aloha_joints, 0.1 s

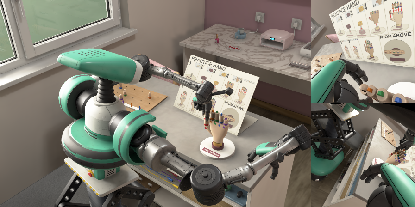R joints 126 95 -102 79 -57 113 83, 330 -529 175, 1 0 -100, -6 100 0, 65, tips 15 7 124, 24 87 126, 7 87 125, -10 41 66, -21 39 60. L joints 114 -15 -97 70 78 -109 129, 471 -138 161, 6 -2 -100, -65 -76 -2, 33, tips 15 -23 124, 24 -71 126, 6 -71 125, -10 -39 63, -21 -39 58. Torso joints 237. Base. Camera -523 -998 1037, 54 66 -52, 75 -65 -5
[1.991, -0.259, -1.688, 1.216, 1.358, -1.902, 2.260, 0.35, 0.015, -0.023, 0.124, 0.024, -0.071, 0.126, 0.006, -0.071, 0.125, -0.010, -0.039, 0.063, -0.021, -0.039, 0.058, 2.192, 1.665, -1.785, 1.387, -0.997, 1.977, 1.443, 0.68, 0.015, 0.007, 0.124, 0.024, 0.087, 0.126, 0.007, 0.087, 0.125, -0.010, 0.041, 0.066, -0.021, 0.039, 0.060, 0.237, 0.000, 0.000, 0.000]

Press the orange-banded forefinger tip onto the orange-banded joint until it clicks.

[2.025, -0.244, -1.654, 1.218, 1.367, -1.928, 2.227, 0.34, 0.015, -0.023, 0.124, 0.024, -0.070, 0.126, 0.006, -0.071, 0.125, -0.010, -0.039, 0.065, -0.021, -0.039, 0.059, 2.192, 1.666, -1.784, 1.389, -0.997, 1.977, 1.444, 0.68, 0.015, 0.007, 0.124, 0.024, 0.087, 0.126, 0.007, 0.088, 0.125, -0.010, 0.041, 0.066, -0.021, 0.039, 0.059, 0.237, 0.000, 0.000, 0.000]
